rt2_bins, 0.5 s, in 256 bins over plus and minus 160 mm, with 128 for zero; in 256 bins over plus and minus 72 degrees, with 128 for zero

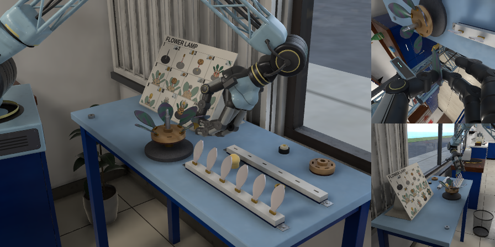R 577 -194 199, -57 54 -62, 5 -73 -68, 0, tips 0 0 169, 30 50 178, 0 20 178, -30 50 178. Base. Camera 133 -1178 640, 34 85 -40, 92 -38 -3

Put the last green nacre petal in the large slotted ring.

0 92 201 102 128 128 115 255 128 128 128 128 128 128 128 128 128 128 128 128 128 128 128
